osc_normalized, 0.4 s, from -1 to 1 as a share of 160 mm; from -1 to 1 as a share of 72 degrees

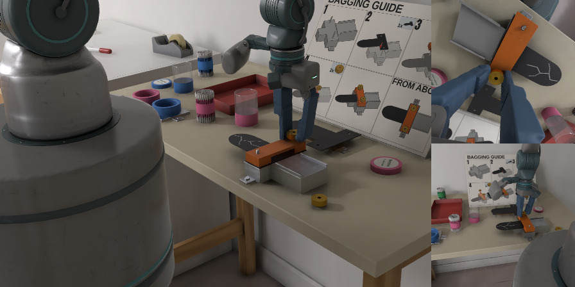R 475 -75 63, 1 0 -100, -5 100 0, 26. Camera -359 -749 514, 63 67 -40, 71 -70 -6

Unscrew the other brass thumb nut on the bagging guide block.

[-0.058, -0.037, 0.001, 0.000, -0.003, 0.708, 0.66]
